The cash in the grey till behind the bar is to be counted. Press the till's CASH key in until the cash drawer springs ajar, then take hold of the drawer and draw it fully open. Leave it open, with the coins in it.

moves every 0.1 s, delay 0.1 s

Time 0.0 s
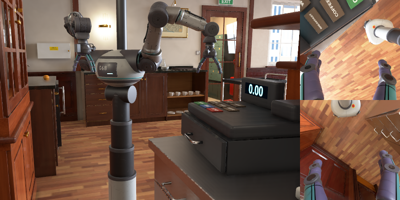C509 R434511538500600500589500453083t500450596i508549597m492549597e415461590 L563514554500600500412500547083t500550596i508451597m492451597e510456553

hold
L497502494500496500500t500496500i500504500m500504500
L492505483500490500500t500493500i500507500m500507500
L488507476500486500500t500490500i500510500m500510500
L486508473500484500500t500489500i500510500m500510500
L486509472500484500500t500491500i500511500m500511500
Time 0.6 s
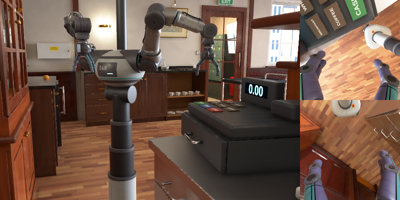C509 R434511538500600500589500453083t500450596i508549597m492549597e415461589 L560516546500600500405500532071t500541596i508460597m492460597e507459550

L486510472500486500500t500493500i500511500m500511500
L487511472499486500500t500495500i500511500m500511500
L487512473499485500500t500495500i500511500m500511500e489516486
L489512478500484500500t500494500i500511500m500511500e490517486
L492512483500484500500t500493500i500512500m500512500
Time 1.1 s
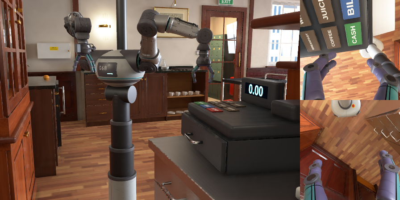C509 R434511538500600500589500453083t500450596i508549597m492549597e415461589 L552523531500600500400500505045t500531596i508476597m492476597e500466542

L494514487500486501500t500492500i500512500m500512500
L495515490499488500500t500492500i500506500m500506500
L497511494499492500500t500490500i500505500m500505500
L499505498t500489500
L500501500500499500500t500494500
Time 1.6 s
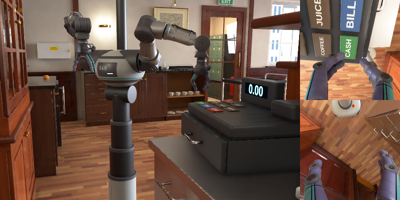C509 R434511538500600500589500453083t500450596i508549597m492549597e415461589 L550529525500600500401500483018t500517597i508488597m492488597e498472537

Lt500498499i500501499m500501499
Lt500497499
L500507501
L501519502t500498500
L501524502
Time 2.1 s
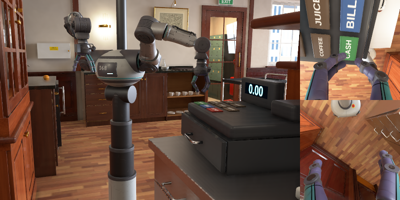C509 R434511538500600500589500453083t500450596i508549597m492549597e415461589 L550532525500600500401500483012t500512596i508489596m492489596e498473537

L501522501
L500517501e502509495
L500512501
L500508500
L500504500500501500500
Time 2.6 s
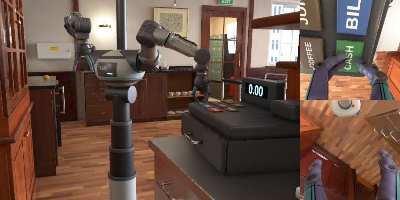C509 R434511538500600500589500454083t500450596i508549597m492549597e415461589 L550541526500600500401500483012t500512596i508489596m492489596e500477535

L500502500
Li500499501m500499501
hold
hold
L500487500499500497500t500503501i500496501m500496501
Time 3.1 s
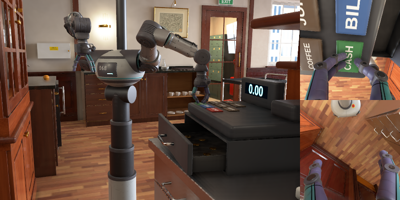C509 R434511538500600500589500453083t500450596i508549597m492549597e415461589 L550542526500600500401500484011t500512596i508489596m492489596e500477534

L498473499499500494500t500507501i500492501m500492501
L487470490498501491500i500494500
L475477480497502488500t500503500i500497500m500497500
L466490472497502488500e454513506
L462502467498501489500
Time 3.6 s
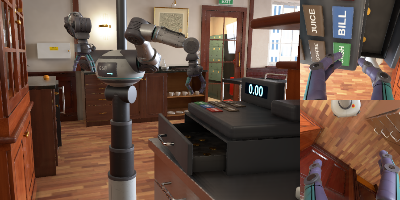C509 R434511538500600500589500453083t500450596i508549597m492549597e415461589 L543530520516599496402515485024t500518596i508483597m492483597e488474538

L460508465498501490500
L459509465497501490500
L459509466497501490500
L459509466498501490500e476528507
L460510465498501490500e482529505
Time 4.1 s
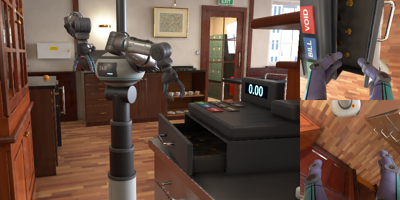C509 R434511538500600500589500453083t500450596i508549597m492549597e415461589 L522535501534594491407533486024t500518596i508483597m492483597e468486542

L461512466497502490500e488527503
L467519473497502490500
L475527480497501490500
L485534489497501491500
L493538496498501492500
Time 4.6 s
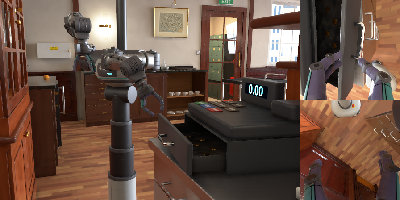C509 R434511538500600500589500453083t500450596i508549597m492549597e415461589 L504545486551585486414550487024t500518596i508483597m492483597e461501543

L497534500498501493500
L498526500498501495500
L499515500499500497500
hold
hold
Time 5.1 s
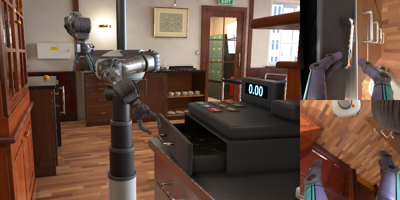C509 R434511538500600500589500453083t500450596i508549597m492549597e415461589 L503559486559579484419557486024t500518596i508483597m492483597e461513544

hold
hold
L505506499
L510512498
L512515497
L511515497
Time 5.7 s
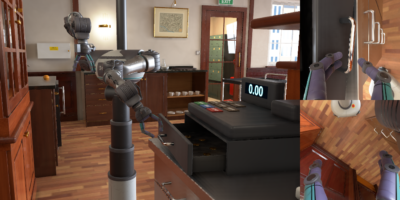C509 R434511538500600500589500454083t500450596i508549597m492549597e415461589 L506562485559579484419557486024t500518596i508483597m492483597e462514543

L510513497
L508510498
hold
L501501500
hold
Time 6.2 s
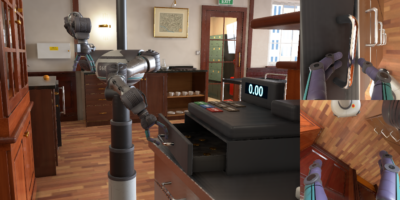C509 R434511538500600500589500453083t500450596i508549597m492549597e415461589 L510568484559579484419557486024t500518596i508483597m492483597e466517541

hold
Lt500496500i500504500m500504500
Lt500494500i500506500m500506500
Lt500494500i500506500m500506500
Lt500494500i500506500m500506500
Lt500494500i500506500m500506500
Lt500494500i500506500m500506500
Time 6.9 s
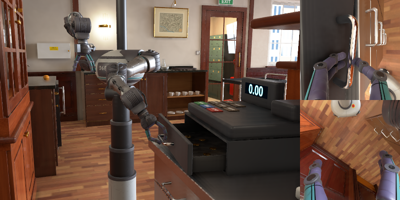C509 R434511538500600500589500454083t500450596i508549597m492549597e415461589 L510568484559579484419557486009t500510596i508490597m492490597e466517541

Lt500494499i500506499m500506499
Lt500499499i500506499m500506499
Lt500486492i500511494m500510495
Lt500475481i500520487m500518488
Lt500469471i500526480m500522482
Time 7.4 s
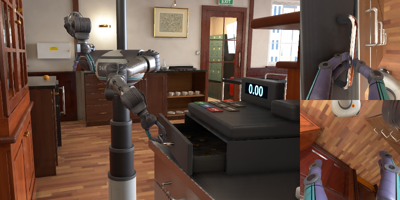C509 R434511538500600500589500454083t500450596i508549597m492549597e415461589 L510568484559579484419557486000t500507596i508495597m492497596e466518541

Lt500472473i500524482m500519485
L495496500t500474475i500522484m500516488
L489494499t500475477i500520486m500513491
L480494498e496502504
L473494497i500520485m500515489
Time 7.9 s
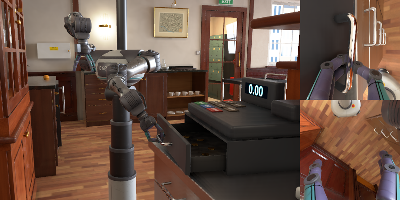C509 R434511537500600500589500454083t500450596i508549597m492549597e415461589 L508569483559579484419557486000t500502593i508500594m492503592e466518541

L468494496
L467494496
L468494496
L470495496
L475495497
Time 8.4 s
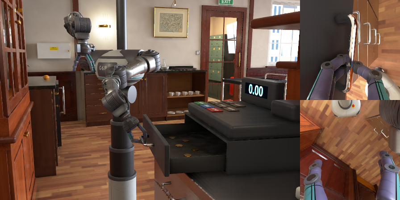C509 R434511537500600500589500453083t500450596i508549597m492549597e415461589 L491569481559579484419558486000t500502593i508500595m492504592e467520541

L482494498
L487494499
L489494499
L491494500
L493494500i500521484m500516488
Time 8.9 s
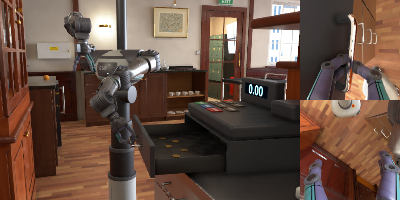C509 R434511537500600500589500454083t500450596i508549597m492549597e415461589 L485569479559579484420558486000t500501593i508499595m492503593e470520539

hold
hold
hold
Lt500485490i500512493m500509494
Lt500501500i500501500m500501500
Li500501500m500501500
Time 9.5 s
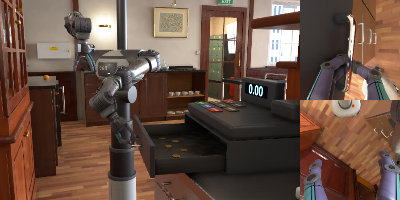C509 R434511537500600500589500453083t500450596i508549597m492549597e415461589 L484569479559579484419558486000t500501593i508498596m492502593e471520539

Lt500500499i500501499m500501499
Lt500499499i500502498m500502498
Li500502497m500503497
L496498501t500502499i500500497m500500497
Lt500509500i500494498m500492498
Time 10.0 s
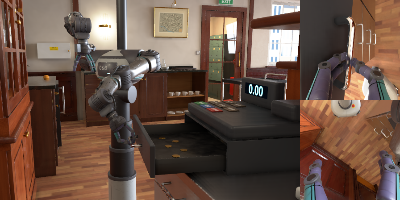C509 R434511537500600500588500453083t500450596i508549597m492549597e415461589 L484568479559579483419557486000t500506595i508492598m492496597e470520539

Lt500515500i500490498m500487498
Lt500514500i500489498m500486498
Lt500507501i500493500m500488499
Lt500501501i500498501m500496502
R500499501 Lm500501502
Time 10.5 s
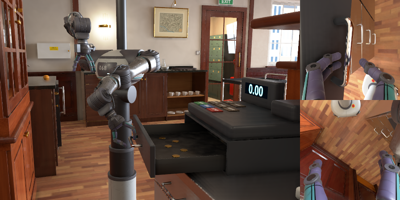C509 R434511538500600500589500453083t500450596i508549597m492549597e415461589 L483568479559579483419557486029t500521595i508481595m492480595e470519538

Le499496500
hold
Le501492498
hold
Le502493498
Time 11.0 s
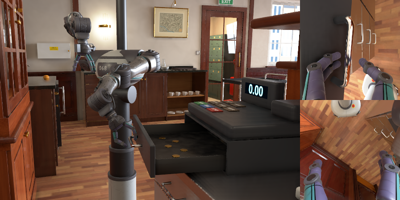C509 R434511538500600500589500454083t500450596i508549597m492549597e415461590 L483568479559579484419557486027t500519596i508481596m492481596e471517538

R500500500 Le504491496
hold
Le504494497
hold
Le506494496
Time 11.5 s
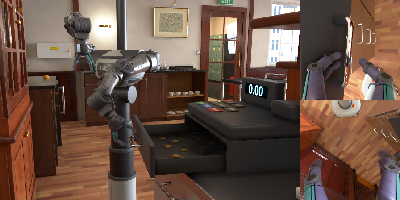C509 R434511538500600500589500453083t500450596i508549597m492549597e415461590 L483568479559579484419557486027t500519596i508481596m492481596e472514536

hold
L500499500e506495497
L496494502e502491498
L491487503
L485479505
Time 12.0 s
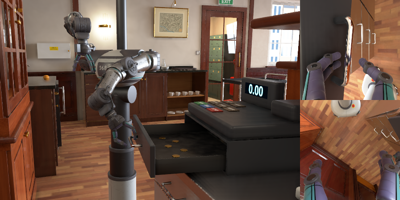C509 R434511538500600500589500453083t500450596i508549597m492549597e415461590 L482566480559579484419557486027t500519596i508481596m492481596e474509535

L480473506
L478470506
L479471506
L482475506
L486481505
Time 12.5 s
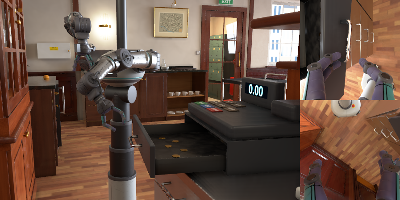C509 R434511538500600500589500453083t500450596i508549597m492549597e415461589 L471552483559579483419557486027t500519596i508481596m492481596e468501538

L492489503
L497495501
hold
hold
hold
